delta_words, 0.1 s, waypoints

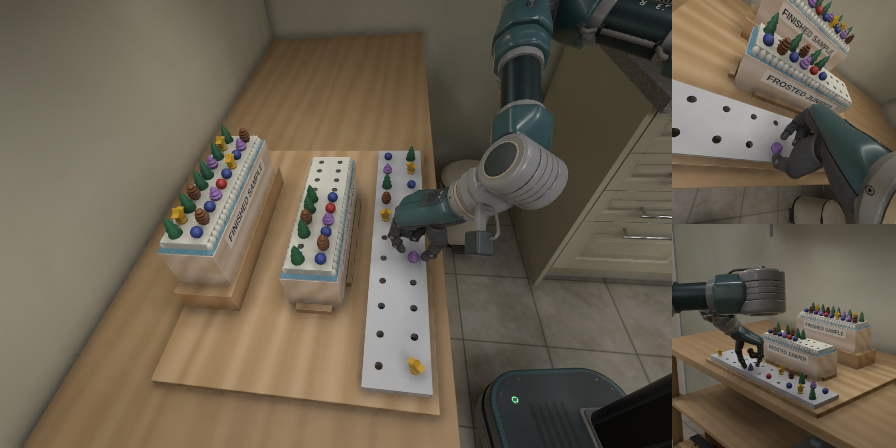R 86 467 337, -2 100 0, -89 -2 46, 14, tips 15 27 124, 15 68 125, 6 43 73, -9 40 64, -22 40 58. Camera 518, -7 75 66, 100 10 0

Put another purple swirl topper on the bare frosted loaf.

R down 5 near 1 tipaway 1 tipleft 2 open 1t500500500i500501500m500501501r500500502l501499501
